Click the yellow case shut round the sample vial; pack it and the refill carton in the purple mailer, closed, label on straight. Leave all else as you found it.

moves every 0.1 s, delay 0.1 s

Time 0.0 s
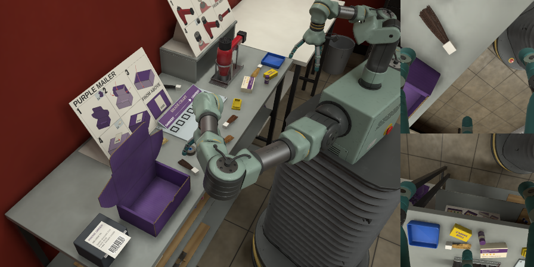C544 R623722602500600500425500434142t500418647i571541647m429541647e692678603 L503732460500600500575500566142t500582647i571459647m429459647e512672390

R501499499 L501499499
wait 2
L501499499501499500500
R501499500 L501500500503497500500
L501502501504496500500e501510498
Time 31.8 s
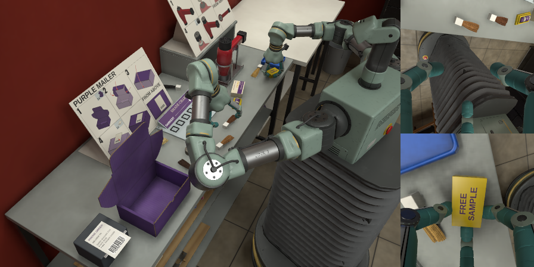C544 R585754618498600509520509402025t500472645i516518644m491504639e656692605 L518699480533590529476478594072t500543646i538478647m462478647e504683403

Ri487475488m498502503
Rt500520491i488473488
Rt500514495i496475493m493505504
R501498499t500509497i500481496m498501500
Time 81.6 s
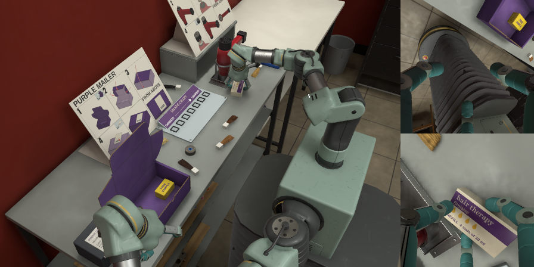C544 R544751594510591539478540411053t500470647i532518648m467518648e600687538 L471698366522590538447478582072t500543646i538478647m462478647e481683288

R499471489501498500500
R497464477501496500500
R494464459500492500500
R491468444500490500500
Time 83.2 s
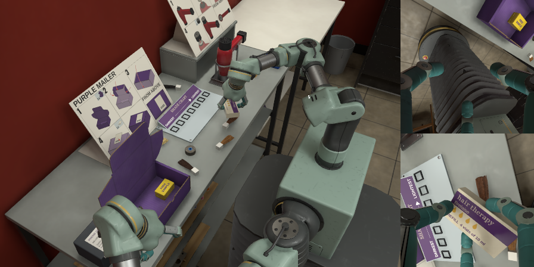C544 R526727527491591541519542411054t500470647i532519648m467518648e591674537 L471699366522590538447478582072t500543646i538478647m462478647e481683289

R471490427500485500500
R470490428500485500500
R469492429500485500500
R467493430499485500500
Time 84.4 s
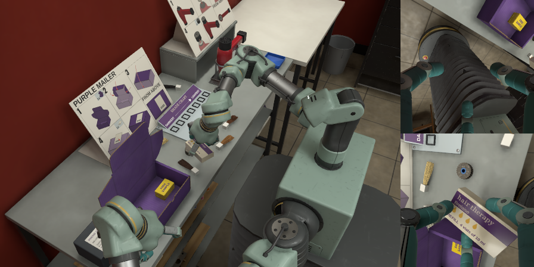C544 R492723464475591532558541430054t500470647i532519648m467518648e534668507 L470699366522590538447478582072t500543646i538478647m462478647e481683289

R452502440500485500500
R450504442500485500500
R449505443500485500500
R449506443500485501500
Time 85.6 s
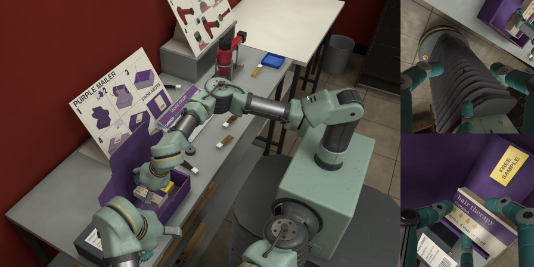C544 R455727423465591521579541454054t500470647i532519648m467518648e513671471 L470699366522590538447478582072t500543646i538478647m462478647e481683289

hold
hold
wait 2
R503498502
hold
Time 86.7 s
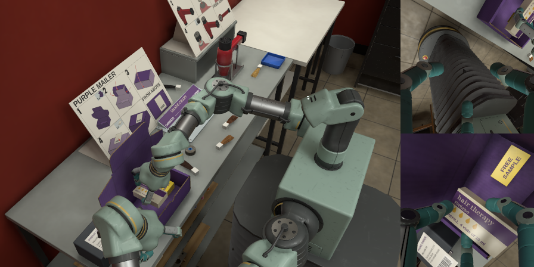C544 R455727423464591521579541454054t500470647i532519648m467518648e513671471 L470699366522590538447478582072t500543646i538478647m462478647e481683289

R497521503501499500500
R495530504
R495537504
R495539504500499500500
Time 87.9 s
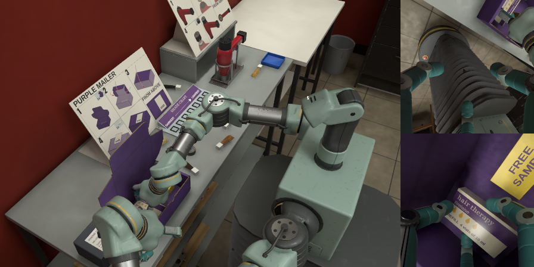C544 R452750425464591521580541456054t500470647i532519648m467518648e512685470 L470699366522590539447478582072t500543646i538478647m462478647e481683289

hold
Ri499499499m502500499
Ri500500499m501500500
Rt500499500i501501500m500501500
Rt500497500i501502500m499501500
Rt500496500i503502500m497502500
Rt500495500i504503500m496503500
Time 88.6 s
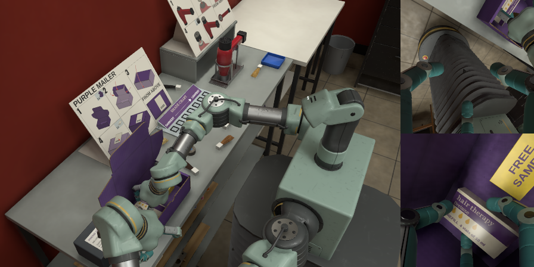C544 R452751425464591521580541456057t500468647i533519647m465519648e512685471 L470699366522590539447478582072t500543646i538478647m462478647e481683289

Rt500490500i505503500m494505500
Ri502501500m497503500
Ri501500499m501500499
hold
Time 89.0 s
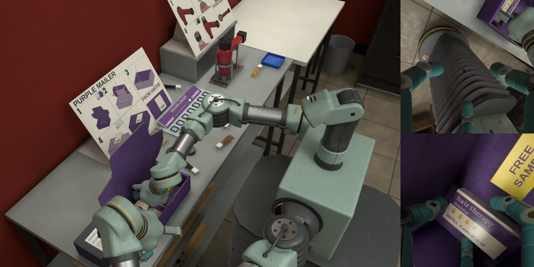C544 R452751425464591521580541456070t500458647i537522647m461522648e512685471 L470699366522590538447478582072t500543646i538478647m462478647e481683289

hold
hold
R501498500
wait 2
R501495500
R502491500
R502481500
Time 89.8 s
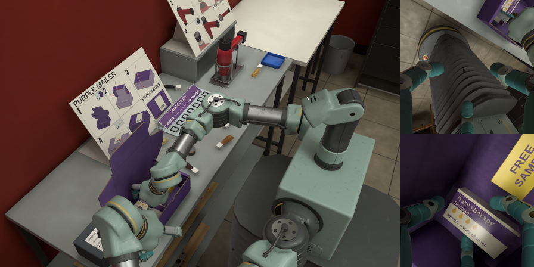C544 R452750425464591521580541456069t500457647i537521646m463521647e512685470 L470699366522590538447478582072t500543646i538478647m462478647e481683289

R503471500
R505457499
R507447497
R509447496
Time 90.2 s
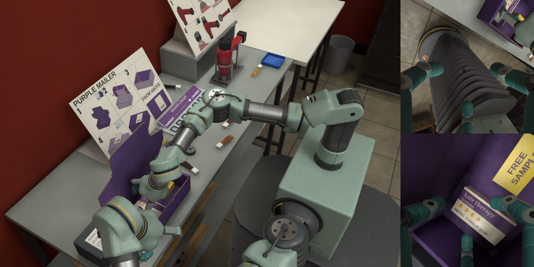C544 R453740425464591521580541456069t500457647i537521646m463521647e513677471 L470699366522590538447478582072t500543646i538478647m462478647e481683289

R509455496
R508470497
hold
hold
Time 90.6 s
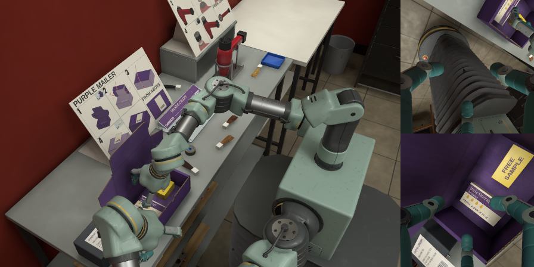C544 R455729424464591521580541456069t500457647i537521646m463521647e513669471 L471699366522590539447478582072t500543646i538478647m462478647e481683289

hold
R501498500
hold
R502497500t500505500i497498500m504498500 L501498501t500496500i496502500m504502500
R507493501500499500500t500512500i490494500m511494500 L495498504501502501500t500488500i489506500m511506500
R513486501499497500500t500512500i490494500 L486497509501503501500t500488500
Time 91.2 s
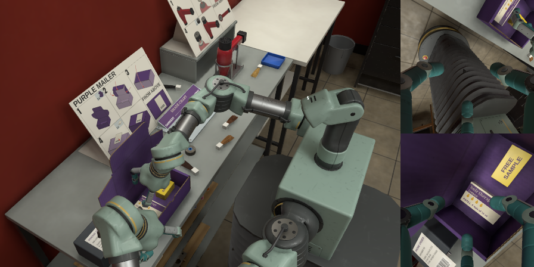C544 R455728423464591521580541456065t500460647i536521646m465520647e514669471 L470698366522590539447478582068t500541647i537479647m464479647e480683289

R524473502498494500500t500513500i490494500m511494500 L471497518503507503500t500488500i489506500m511506500
R533462503498491500500t500506500i490494500 L457497526504509504500t500492500i492504500m507504500
R542452504497489500500t500506500i496498500m505497500 L445500533505512505500t500492497i489506496m511507496
R547446504497488500500i496498500m504498500 L439503536505514505500t500498500i497502500m503502500
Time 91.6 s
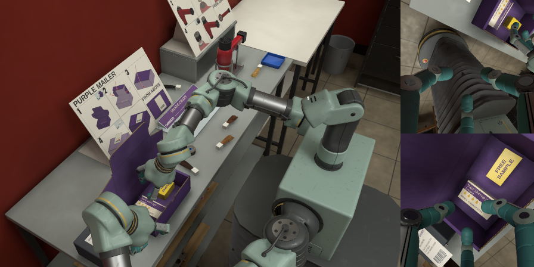C544 R461721424463591517582541460038t500473647i524513647m476514647e517662477 L461698371522589540453474584040t500527646i524486647m476486647e474684297

R549444504496487500500t500504499i497498499m504498499 L436509537505514506500t500495499i493504498m507504498
R550444506496487500500t500507498i492495497m508495497 L436514537505514506500t500486494i482510491m518510491
R547446510495485500500t500501500i499499500m501499500e526477536 L437520537505514507500t500500501i499501500m501501500
R544450517495483500500t500498501e528484540 L438524536505514506500t500493498i491506496m510506496
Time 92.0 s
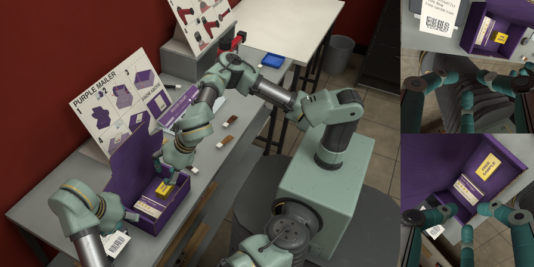C544 R475704424461592509587540470025t500480646i518510645m482510645e524652486 L442701383524588541467467589013t500517643i511493642m489493642e465683311

R539455526494480500500 L441528535505513506500t500507504i510495505m490494505
R534461534494478500500i501501501 L445529532505512506500
R526470543493477500500 L455526526504510505500
R518479548493476500500 L467520519503507504500
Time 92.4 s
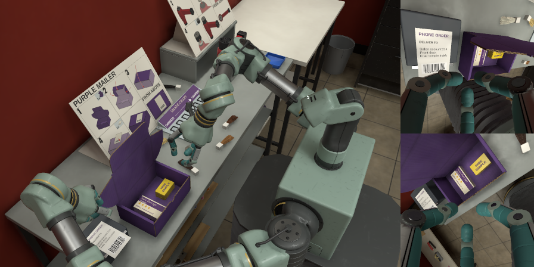C544 R487691431460592495591539486030t500476647i520512647m480511647e535650501 L424709393526587543482461590026t500522646i518490645m482490645e459683327

R508491554493476500500 L481512511502504503500
R499501558493476500500 Li501499501
R489512559493478500500 L498501502
R482520559494480500500
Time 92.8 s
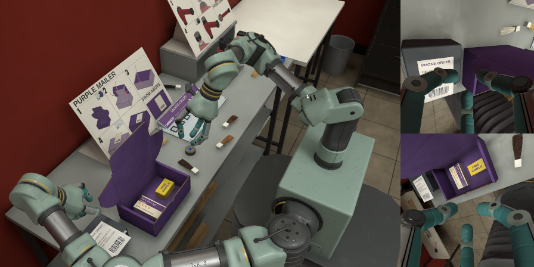C544 R490688447464591478592538506030t500476647i520512647m480511647e548659517 L418714397525587543487459590030t500523647i520488646m480488646e457683331

R475529556495482500500
R470534554496484501500
R466538552496486501500
R465540551496487501500
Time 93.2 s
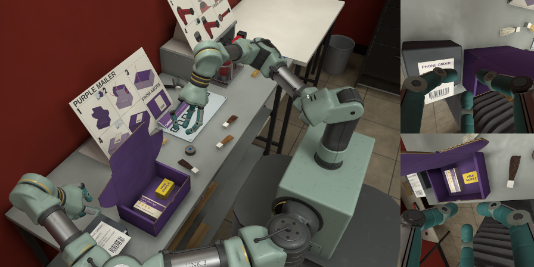C544 R482696464469589467590539521030t500476647i520512647m480511647e553670523 L417714397525587543487459590031t500523647i521488647m480488646e457683332

R466540549496488501500
R468538547497489501500
R474531539498491501500
R480523529499493501500
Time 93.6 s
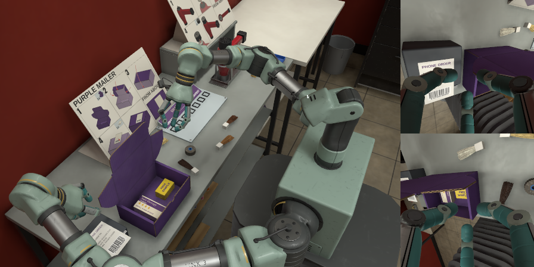C544 R472709478473587459586541530030t500476647i520512647m480511647e552677524 L417714397525587543487459590031t500523647i521488647m480488646e457683331

R489513517
R495506508
R499501503500499500500
hold
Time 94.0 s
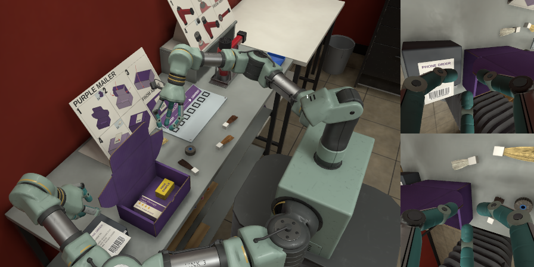C544 R468713484475587457584541534030t500476647i520512647m480511647e550678523 L417714397525587543487459590031t500523647i521488647m480488646e457683331

hold
hold
R498499494499502500500 L504499506499499500500
R495498488499504499500 L508499513499497499500
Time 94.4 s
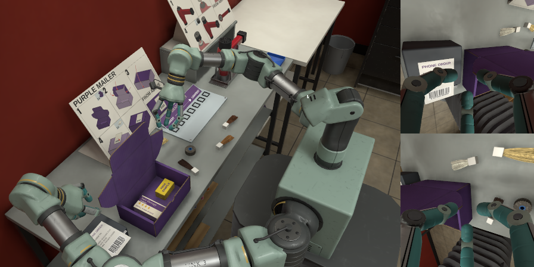C544 R467714484475587457584541534030t500476647i520512647m480511647e550678522 L417714397525587543487459590031t500523647i521488647m480488646e457683331

R489499478498506497500 L513499523498494497500
R485499471497509496500 L517499530498491496500
R484499470496513494500 L518498532497487493500
R485499472495516492500 L516498529496483492500
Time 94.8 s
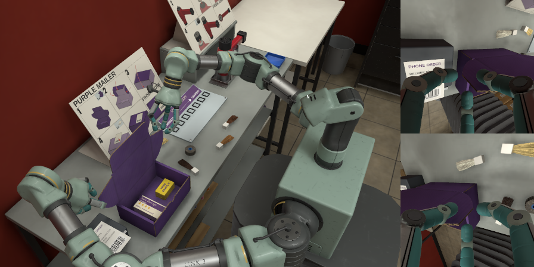C544 R463714477475587457588539526030t500476647i520512647m480511647e545678519 L421714405525587543479461590031t500523647i521488647m480488646e457685334

R488498478494520491500 L513498524494480490500
R491498483494522490500 L511498518494478489500
R494498489494523490500 L508498512494477489500
R498498493494524490500 L506498507495476490500
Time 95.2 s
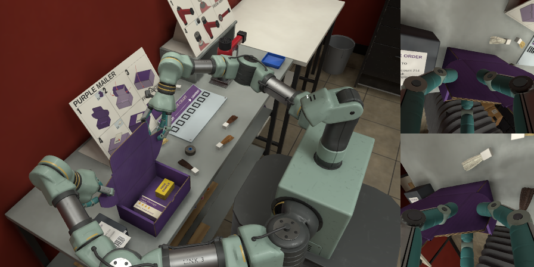C544 R459713471474586457595530504030t500476647i520512647m480511647e540679515 L425714411525587543456470585031t500523647i521488647m480488646e456686338

R502498495495525493500 L506498502496474493500e501514498
R506499496497526496500 L508498498498474496500
R509499496498526498500 L509499496499473498500
R510498496499527499500e510510509 L511498495500473499500
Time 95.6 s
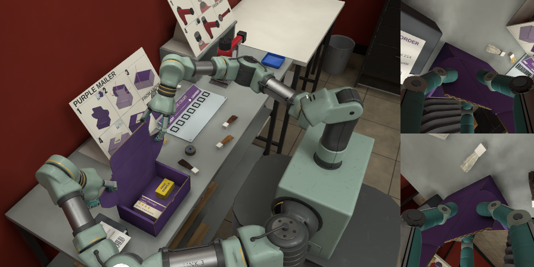C544 R460713470469587461595524478031t500476647i521511647m480512647e542680517 L426714411518587546434476571031t500523647i521489647m480488646e457691335

R511498495499527500500 L511498495500472500500i499500500
R510498494500527500500 L511498496500472500500
R510499493500527500500 L511499497500472500500
R509499492500528500500 L512499498501472500500i497498499m500502500
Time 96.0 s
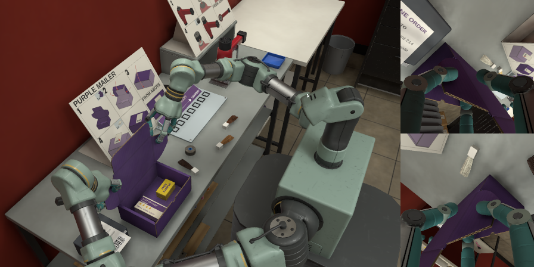C544 R462713468459587471585524453032t500476647i522510647m480513647e545682519 L428714410504587549416476549032t500523647i523490647m480486646e459696329

R508499492499528500500i497503500 L512499499501472500500
R508499492500528500500i497503499 L513499499501472500500i496497499m500503500
R507498491500527500500i496503499m499498499 L512499500500472500500
R506498491500527500500 L512499501500472500500i496497499m500503500e501510501
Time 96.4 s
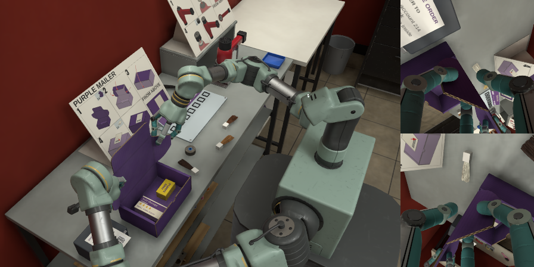C544 R464713467453587483568524431032t500476647i522511647m480513647e544681519 L431714409490587549406476523032t500523647i522489646m480487647e461699325

R506498490500528500500i496503499m500498499 L512498502500472500500m500503500
R505499490500528500500m500498500 L512498503500472500500i496497500
R505499489500528500500m500499501 L512498504500472500500i497497500m500503500
R504499488500528500500 L512499505500472500500e496492508
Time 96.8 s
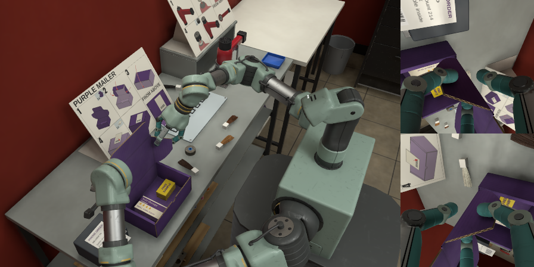C544 R465713464450587497546524414031t500476647i520512646m479511646e541679516 L434714409476587544403476495031t500523647i520488646m479488647e461701326

R503499487500528500500m501500500 L513499507501473500500e495484508
R501499485500527500500i498501501m501501500 L514499509501473500500i498498500e494478509
R499498482500526500500e476482472 L516499513501475500500e492476515
R496499479500524500500e476479469 L517498517500477500500m501500500e491476521
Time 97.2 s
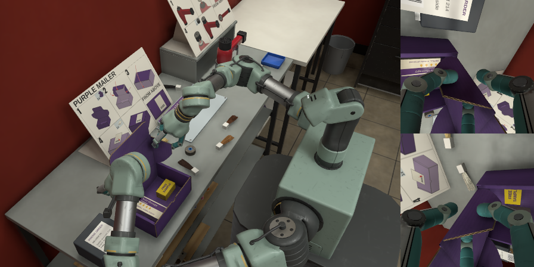C544 R465713460451587511520523405031t500476647i520512647m480511647e535675509 L437714411465586536408476468030t500523647i519488646m479490647e459695328

R493498478500519500500i498501500e478480469 L516498520500482500500i498498501m501498500e492480525
R492499480500514500500e481482472 L513498519500488500500i499498501e492484523
R493498485i499501500e487487480 Le495489515
R497499492e494490489 L504499505500499500500
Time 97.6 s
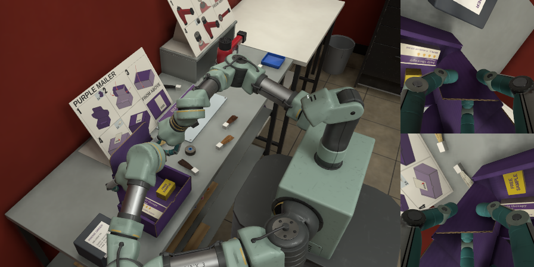C544 R463713454454587519503523403030t500476647i519511647m480512647e529668501 L441714417460586530415476454030t500523647i519488647m480489647e457689335

R503498501500496500500 L500498494500507500500e503495485
R510498510500489500500 L497498483500515500500
R518496517500482500500 L497494474500521500500i500498499
R524493519499477501500i499502499 L499490469500525499500i500499499
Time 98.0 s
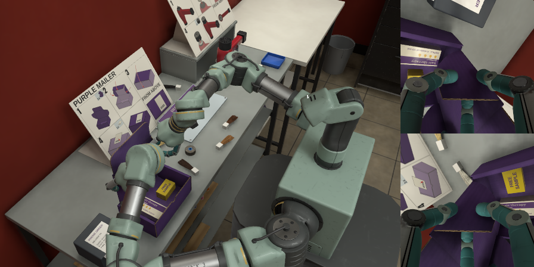C544 R464713455453587516510524403030t500476647i520512647m480512647e531667504 L440713413463587534410476464030t500523647i519487647m480489647e458688328

R526485518499474501500i500502499 L501480471500526500500
R525475515499473500500 L501471476500527499500
R517463508497475499500 L499469483501527498500i501500500
R507453501494478498500i501500500 L495472490501527496500i501501500
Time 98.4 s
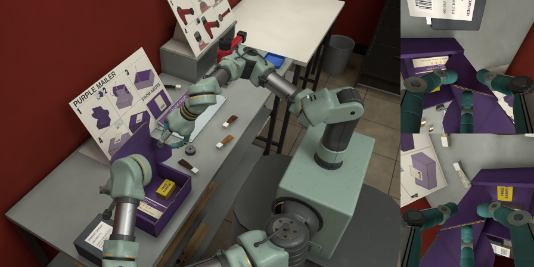C544 R471707460450587502536523409031t500476647i520513646m480512647e541668514 L440707406474587543403477490030t500523647i520487646m480489647e462686318

R493444492488483497500 L490481495501527494500
R483438484483487495500i501499501 L486490498501526492500
R476435478479490493500 L484496501501526491500
R472437475479492492500 L484499501501526491500
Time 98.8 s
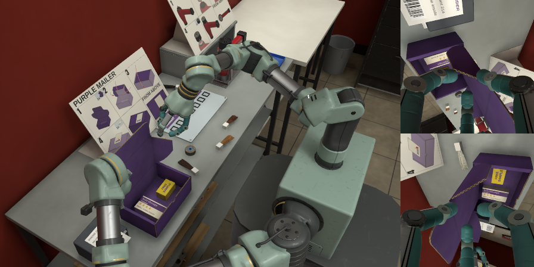C544 R468691456455587482551508414031t500476647i521513647m480512647e541663513 L437703404494588548403484516031t500523647i520488646m480489647e462684318

R466447477482494494500 L484500502501526491500
R461461480487496496500 L485500502501526490500
R462475486 L485500502501525490500
R467486490 L484500503501525490500
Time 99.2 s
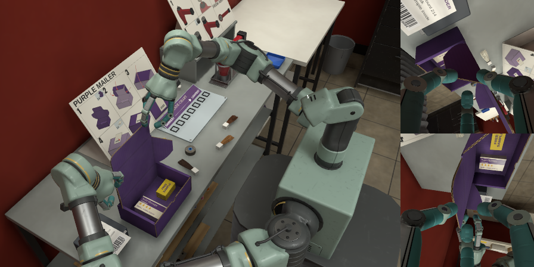C544 R456677449462586465555491417031t500476647i521512647m480512647e533657502 L432703405516587547409494542031t500523647i520488646m480489647e459682325

R479493495 L484500503501525491500
L485500503501525491500
R497498500 L487500503501522492500
L491499502501518494500
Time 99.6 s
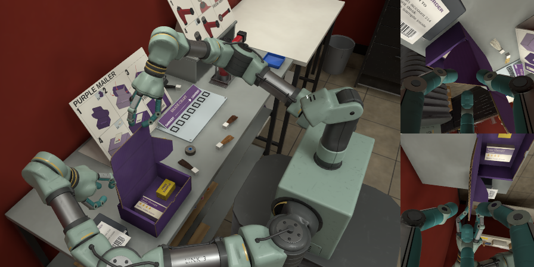C544 R451675448462585464556490417031t500476647i521512647m480512647e530656498 L427704406537584541423503564031t500523647i520488646m480489647e457675337

L495498502
L498498500501506499500
hold
L501499500500501500500
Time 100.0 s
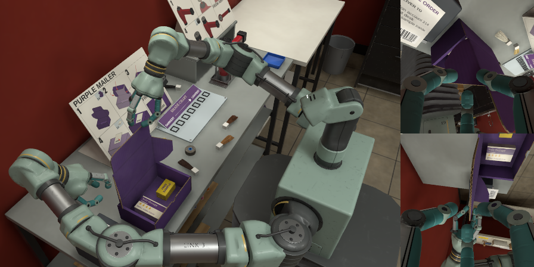C544 R450675448462585464555491417031t500476647i521512647m480512647e530655497 L426704406543582538430504571031t500523647i520488646m480489647e456672343

L502499500
hold
hold
hold
hold
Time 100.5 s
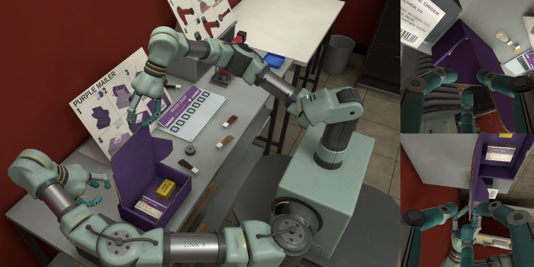C544 R450675448462585465555491417031t500476647i521512647m480512647e530655497 L426704406543582537430504571031t500523647i520488646m480489647e456672343

hold
L503499500
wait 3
R502500500t500505500i495497500m504498500 L506499502t500504500i503498500m496498500
R503502500t500506500m505497500 L508499503t500511500i509495500m490494500
R503505500t500506500i495496500m505497500 L509499504i509495500
R503507500t500506499i494496499m505497499 L508499504
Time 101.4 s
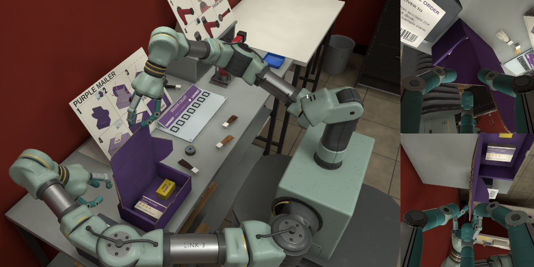C544 R451676447462585465555491417023t500481647i517510647m483510647e530656498 L427704406543582537430504571043t500530647i525485646m475485647e456673342

R503508500t500506500i494497500m505497500 L507499503
R503509500t500505500i495497500m505497500
R503510500t500505500i495497500m504497500 L504500502
R502512500500499500500t500506500i495497500m505497500 L504500502
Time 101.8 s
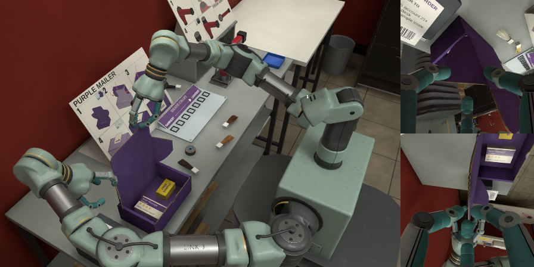C544 R451678447461585465555491417010t500488647i511506647m488507647e530658499 L428704407543582537430504571053t500534647i530483646m470483647e456674341

R502512501t500505500i494497500m505497500
R502510501t500505500i494497500m505497500 L504499502
R505507499500500501500i497498499
R508504497501500502500t500505498i493496496m506497497 L504499502
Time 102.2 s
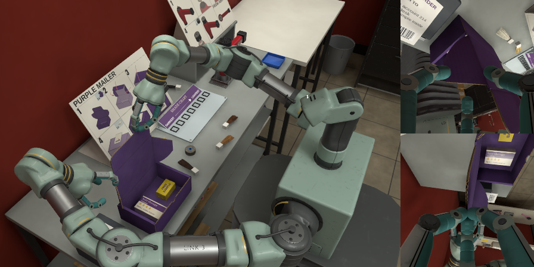C544 R451682448462585464556491418000t500492648i507504648m492504648e530661500 L429705407543582537430504571053t500534647i530483646m470483647e456674341

R512503495501500503500t500506497i493495496m507496496
R515503493502500504500 L504500502
R516504492503500505500 L504500502
R517505491503500505500t500510495i487492492m512493492
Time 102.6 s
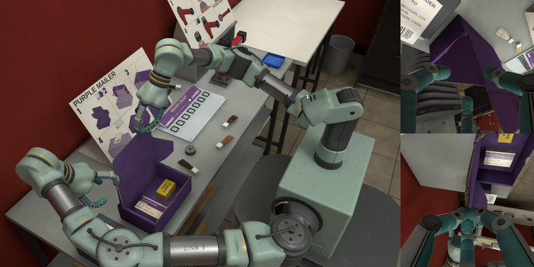C544 R454683446459584466556494417000t500494647i506503648m493504647e532662503 L429705408543582537430504571053t500534647i530483646m470483647e456674341

R518507491503500506500 L503500502
R519509491503500506500t500507497i491494494m509495495 L503500502
R519512490504500507500i490494494m510494494 L503500502
R519516490505500507500t500507496i489493493m511493493 L503499502
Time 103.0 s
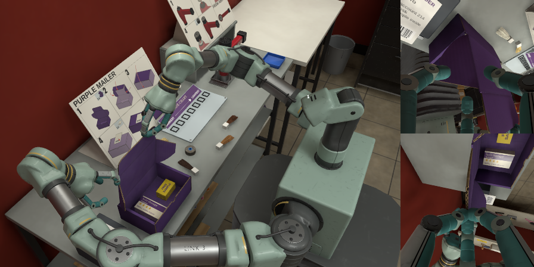C544 R459684443453583469556500417000t500496646i505504648m493505647e534663506 L430705408543582537430504571053t500534647i530483646m470483647e456675341

R519521490505500508500t500508496i488492492m512492492 L503499502
R518526490506500509500t500508496i487491492m513491492 L503500502
R516533491506500511500t500508496i486490491m515490491
R514537493507500512500t500509495i485489490m516490490 L502500503
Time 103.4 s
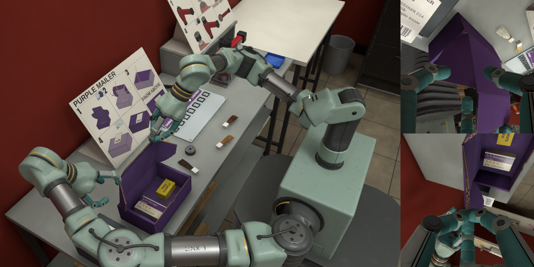C544 R464688440445579473556511418000t500496646i505505648m493505647e536666509 L431705408543582537430504571053t500534647i530483646m470483647e456675341

R511537494508500513500t500511494i484489488m517489489
R510535495508500514500t500507497i489492493m511493494 L504499502
R506535497508500514500t500505497i492494494m509494494
R502534500507500513500t500507497i490493494m511493494 L504499501
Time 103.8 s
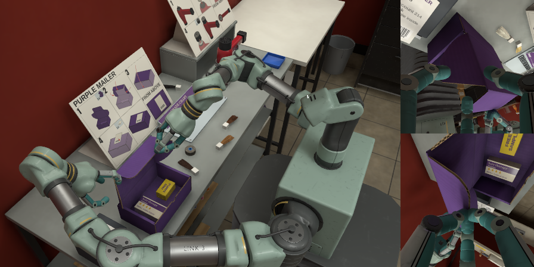C544 R467699438435573480553525419000t500495646i505504648m493505648e536672511 L431706409543582537430504571053t500534647i530483646m470483647e456675341

R498532502507500512500t500508496i489493493m512493493 L504500503
R495530504506500511500t500509495i487492491m513492492 L506500505
R495523503505500509500t500510495i486491491 L510503509
R497516502503500507500t500511494i485490489m515491490 L515504513
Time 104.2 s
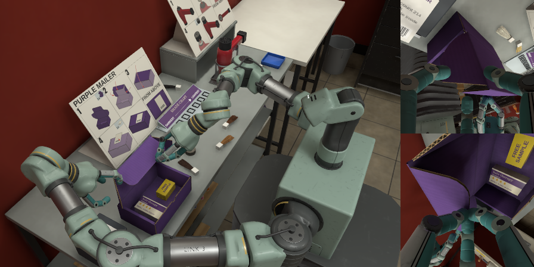C544 R466708439426566485549537421000t500495647i505505648m493505647e536679512 L431706410543582537430504571053t500534647i530483646m470483647e456676341

R499508501502500504500i484489489m516490490 L519506517
Rt500512493i483489488m517489489 L521507519
R500501501t500513492i482488487m518489488 L521508519
Rt500514492i481488486m519488487 L518509517
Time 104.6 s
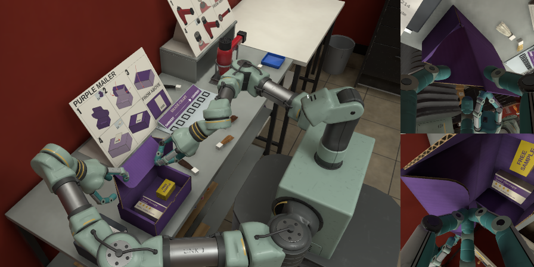C544 R465711439423563486548541422000t500495647i505505648m494504647e536681512 L436708415543582537430504571053t500534647i530483646m470483647e456680341

Rt500512493i483489488m516490489 L515508513
R501498500t500505497i492494495m507495495 L511506510
R505495498t500502499i495496497m505497497
R509490497500499499500t500502498 L505501503
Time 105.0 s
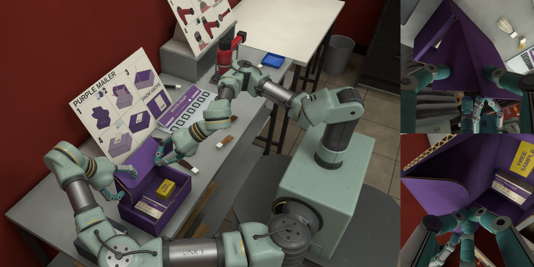C544 R465712439424563486548541422000t500495646i506505648m493505647e536681512 L440711418543582537430504571054t500535647i531482646m470483647e456682342

R512484501499496497500i495496496
R513480509499492494500i494497496 Li499501500
R511478520498487490500
R508477529497482488500 Li498501500
